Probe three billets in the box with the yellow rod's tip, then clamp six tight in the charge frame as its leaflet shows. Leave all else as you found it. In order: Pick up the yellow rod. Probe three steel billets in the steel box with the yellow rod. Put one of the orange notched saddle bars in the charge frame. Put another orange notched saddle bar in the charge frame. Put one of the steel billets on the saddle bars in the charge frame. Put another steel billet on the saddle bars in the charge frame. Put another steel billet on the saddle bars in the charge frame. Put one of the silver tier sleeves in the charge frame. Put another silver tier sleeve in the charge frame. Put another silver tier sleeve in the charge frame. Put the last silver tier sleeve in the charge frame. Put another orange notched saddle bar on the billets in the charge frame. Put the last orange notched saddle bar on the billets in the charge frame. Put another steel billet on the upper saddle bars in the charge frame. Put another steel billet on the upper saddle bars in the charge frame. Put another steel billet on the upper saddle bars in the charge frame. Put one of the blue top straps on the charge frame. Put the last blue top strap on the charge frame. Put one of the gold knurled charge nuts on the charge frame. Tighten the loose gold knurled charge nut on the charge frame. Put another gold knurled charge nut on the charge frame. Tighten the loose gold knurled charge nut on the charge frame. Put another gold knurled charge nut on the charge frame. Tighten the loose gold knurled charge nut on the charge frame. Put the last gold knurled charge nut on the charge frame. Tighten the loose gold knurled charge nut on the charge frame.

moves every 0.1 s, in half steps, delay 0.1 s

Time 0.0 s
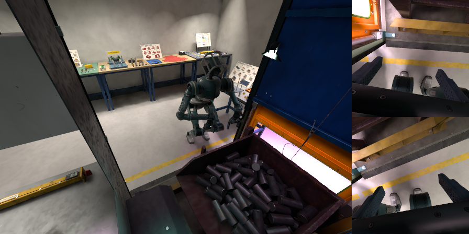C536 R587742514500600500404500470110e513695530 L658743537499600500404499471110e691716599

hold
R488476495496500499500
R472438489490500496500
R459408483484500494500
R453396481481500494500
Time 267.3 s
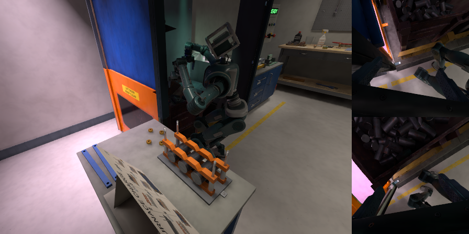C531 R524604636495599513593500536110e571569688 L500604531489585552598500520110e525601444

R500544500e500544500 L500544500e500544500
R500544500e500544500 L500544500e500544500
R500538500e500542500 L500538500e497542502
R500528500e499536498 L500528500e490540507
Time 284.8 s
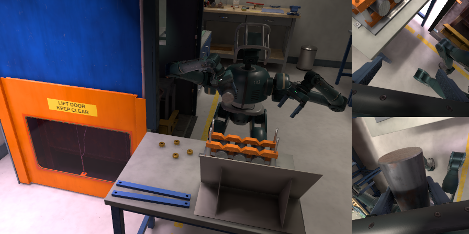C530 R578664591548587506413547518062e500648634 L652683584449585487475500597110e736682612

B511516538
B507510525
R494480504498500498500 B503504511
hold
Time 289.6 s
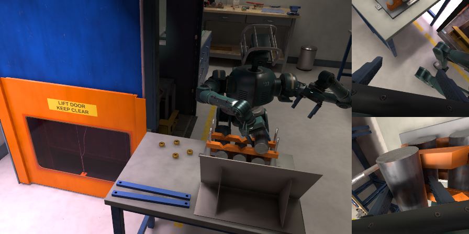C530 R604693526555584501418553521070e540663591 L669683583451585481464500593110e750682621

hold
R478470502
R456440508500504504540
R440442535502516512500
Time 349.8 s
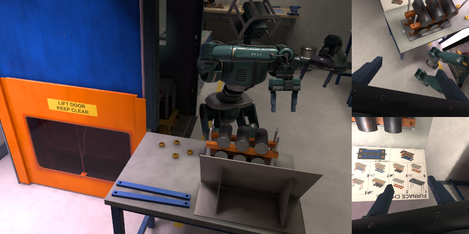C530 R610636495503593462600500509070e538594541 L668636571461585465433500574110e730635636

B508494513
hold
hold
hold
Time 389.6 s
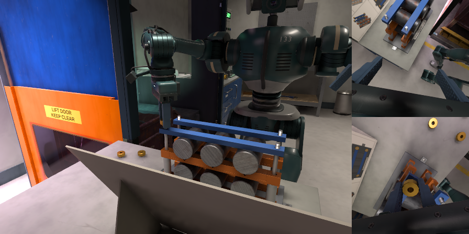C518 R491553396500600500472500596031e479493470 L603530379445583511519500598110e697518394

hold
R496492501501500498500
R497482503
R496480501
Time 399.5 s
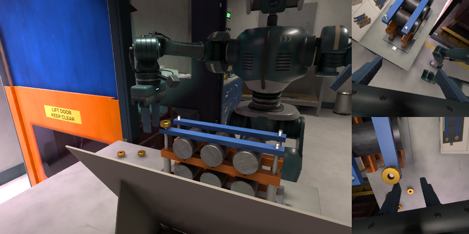C518 R483554396500600500459500409040e478498471 L603530379445583511519500598110e697518394

R544500510
R542500496502500500460
R527502493
hold
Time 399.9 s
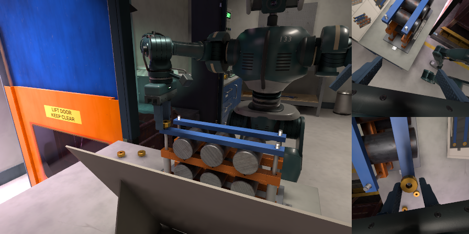C518 R491554397500600500459500409031e478498471 L603530379445583511519500598110e697518394

hold
hold
hold
R500502500500546498500e500496500
R502502500500592500500
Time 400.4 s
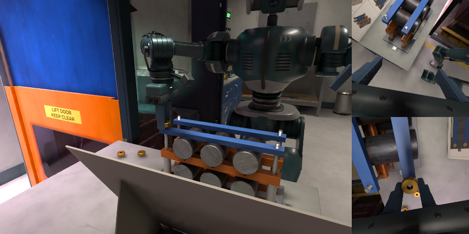C518 R491554397500600500449500414030e478498471 L603530379445583511519500598110e697518394

R500500498500612500500e501494498
R499500496500614500500
R499500496500614500500e502490500
R497500495500616500500
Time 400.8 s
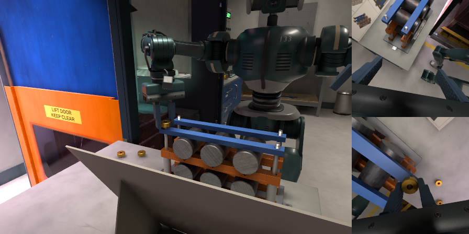C518 R491554397500600501402500479030e478496471 L603530379445583511519500598110e697518394

R495500495500616500500
R494500493498616500500e502490500
R492500494499616502500e502490500
R490500494500614502500e502490501
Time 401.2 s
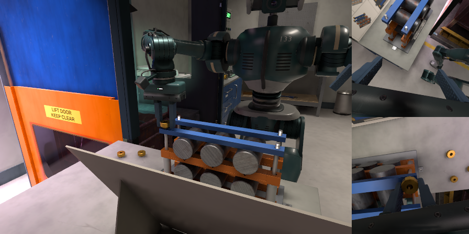C518 R492554397501600501418500558030e479495471 L603530379445583511519500598110e697518394

R488500495500616502500e502492500
R489500497500612502500e502490500
R498502500500476500500
hold
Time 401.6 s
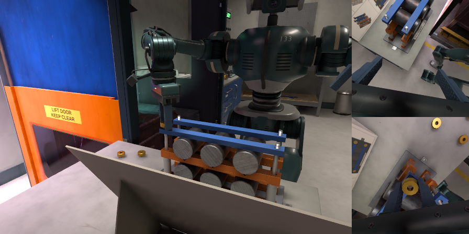C518 R492554396501600500466500594031e479494470 L603530379445583511519500598110e697518394

hold
hold
hold
R503502503500520500500
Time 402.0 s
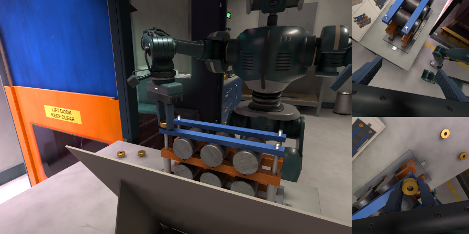C518 R492554396501600500439500580031e479495470 L603530379445583511519500598110e697518394

R503502503502542500500
R503502503502554500500e501492504
R503502503502554500500
R503502503502554500500
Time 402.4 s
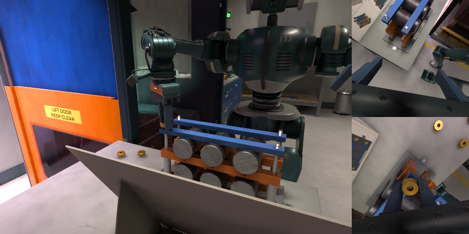C518 R492554396501600500468500595031e479494471 L603530379445583511519500598110e697518394

R503502503502552500500
R501502504502536500500
hold
hold
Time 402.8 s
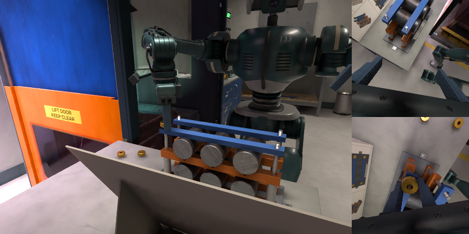C518 R493554396501600500491500600030e479493470 L603530379445583511519500598110e697518394

R500500500500500500500
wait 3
R498500500500500500512
hold
hold
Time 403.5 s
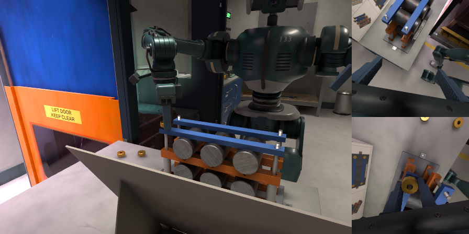C518 R492554396501600500491500600039e479493470 L603530379445583511519500598110e697518394

hold
R500498500
R489468505500508500500
R472434513500516500500
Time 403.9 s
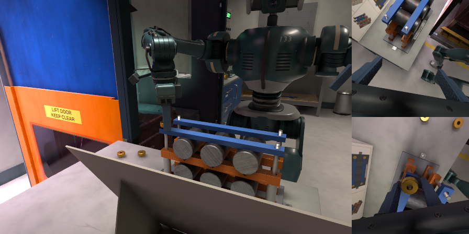C518 R492552397501600500493500600042e479493471 L603530379445583511519500598110e697518394

R443438526500534500500
R417472541502552500500
R405522548502562500500e478508545
R410564545500560502500e479520540
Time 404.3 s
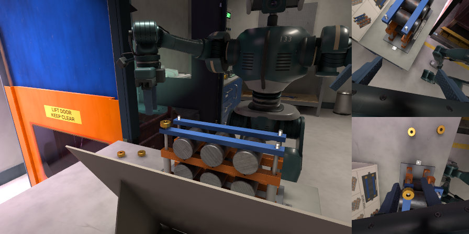C518 R476546404501600500527499596042e475491479 L603530379445583511519500598110e697518394

R427594538500550502500
R438610534500542502500
R446618530500536502500
R451618526500532500500
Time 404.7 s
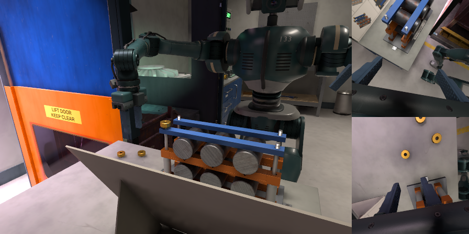C518 R462568411501600500557499582042e472500485 L603530379445583511519500598110e697518394

R460602522500528500500e498540499
R467576516500522502500
R482544509499512502500
hold
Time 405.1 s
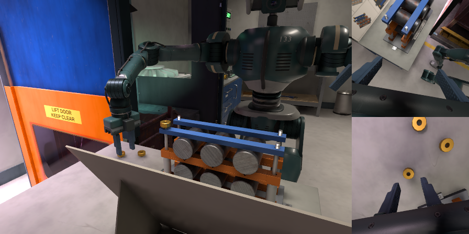C518 R455585415501600500569499572042e472507484 L603530379445583511519500598110e697518394

hold
R500498500500500500500
R500502500
R500524498
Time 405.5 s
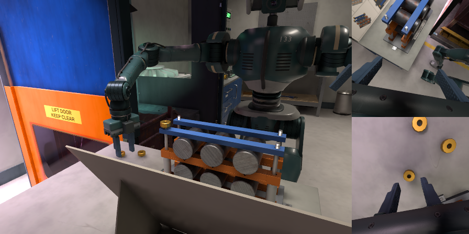C518 R455585415500600500569500572042e472507484 L603530379445583511519500598110e697518394

R501552498
R501568498
R502566500
R502550500
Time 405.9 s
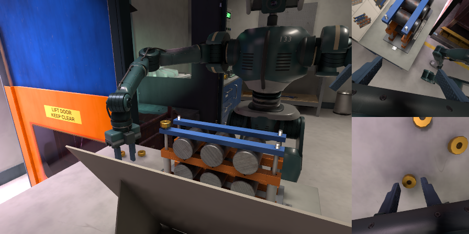C518 R455596414501600500569499572042e473512482 L603530379445583511519500598110e697518394

R502536500500500500460
R500518500500500500460
R500506500500500500460
R501504504500500500467
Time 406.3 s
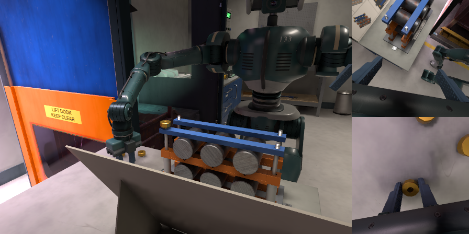C518 R455602414500600500569500572031e474516480 L603530379445583511519500598110e697518394

hold
R501504504502500500500
hold
hold
